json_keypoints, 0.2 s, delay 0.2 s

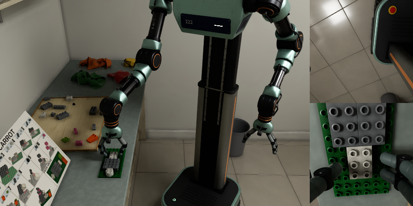R 530 -228 839, 3 -4 -100, 51 -86 5, 47, tips 0 -33 145, 12 31 147, -12 32 147. L 66 301 787, 0 0 -100, 0 -100 0, 126, tips 0 75 145, 12 -74 147, -12 -74 147. Base. Camera 1317 514 1681, -73 -48 -49, -54 84 -2
{"right": {"points": [526.5, -223.5, 958.9, 512.4, -199.5, 837.5, 546.7, -257.2, 840.6], "thumb": [0.0, -32.8, 145.1], "index": [11.5, 31.3, 146.6], "middle": [-11.5, 31.7, 146.9]}, "left": {"points": [67.1, 301.3, 907.1, 66.2, 228.1, 787.3, 66.7, 374.2, 787.0], "thumb": [0.0, 75.1, 145.4], "index": [11.5, -74.1, 146.5], "middle": [-11.5, -74.1, 146.5]}, "base": [0.0, 0.0, 0.000]}

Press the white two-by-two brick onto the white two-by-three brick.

{"right": {"points": [491.1, -281.5, 984.7, 476.3, -257.8, 863.3, 511.2, -315.0, 866.4], "thumb": [0.0, -32.6, 145.0], "index": [11.5, 30.8, 146.6], "middle": [-11.5, 31.8, 146.8]}, "left": {"points": [66.7, 301.5, 906.9, 66.0, 228.4, 786.9, 66.5, 374.5, 786.9]}, "base": [0.1, 0.1, 0.000]}
